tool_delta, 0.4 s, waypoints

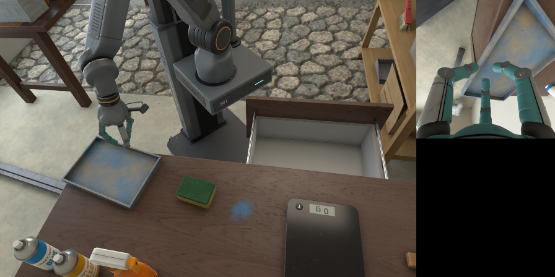R -353 662 520, -9 98 -20, -39 -21 -89, 30, tips 0 -23 147, 20 11 147, -20 12 147. Camera 947, -10 79 60, 99 12 0

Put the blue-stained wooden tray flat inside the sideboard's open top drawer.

R502494534500500500501t500500500i501500501m500500501
